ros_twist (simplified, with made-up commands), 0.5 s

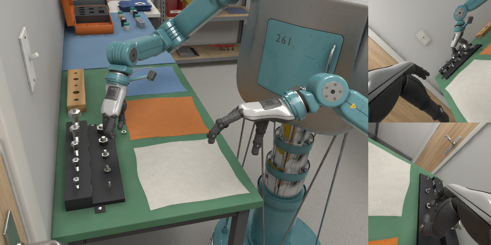R 468 -329 879, 0 0 -100, 90 43 0, 13, tips 17 27 107, 17 67 108, 7 43 74. L 407 10 982, 32 -27 -91, -69 59 -42, 96, tips 15 12 123, 21 -106 124, 4 -106 125. Base. Camera 971 323 1430, -66 -54 -53, -65 76 4

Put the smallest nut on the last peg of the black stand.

right_twist: {linear: {x: -0.102, y: -0.084, z: -0.038}, angular: {x: 0.00, y: 0.00, z: 0.00}}
right_gripper: {position: 0.011}
right_thumb: {thumb_x: 0.000, thumb_y: 0.000, thumb_z: 0.000}
right_index: {index_x: 0.000, index_y: -0.002, index_z: -0.001}
right_middle: {middle_x: -0.002, middle_y: 0.000, middle_z: 0.000}
left_twist: {linear: {x: 0.000, y: 0.000, z: 0.000}, angular: {x: 0.00, y: 0.00, z: 0.00}}
left_gripper: {position: 0.096}
left_thumb: {thumb_x: 0.000, thumb_y: 0.000, thumb_z: 0.000}
left_index: {index_x: 0.000, index_y: 0.000, index_z: 0.000}
left_middle: {middle_x: 0.000, middle_y: 0.000, middle_z: 0.000}
cmd_vel: {linear: {x: 0.000, y: 0.000}, angular: {z: 0.000}}
